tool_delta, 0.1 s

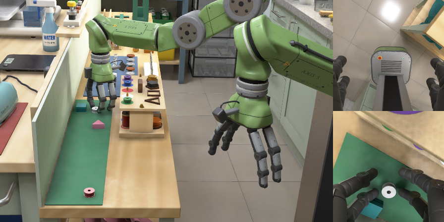R -188 615 1440, 0 100 0, 57 0 -82, 31, tips 18 -24 147, 18 24 146, -18 24 147, -18 -24 146. L 175 474 848, 0 100 0, -58 0 81, 126, tips 18 74 147, 18 -74 147, -18 -74 147, -18 74 147. Base. Camera 636, 2 40 92, 100 -4 0

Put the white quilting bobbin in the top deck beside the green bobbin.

R500500502500500500501t500500500i500500500m500500500r500500500 L500500500 B500500500
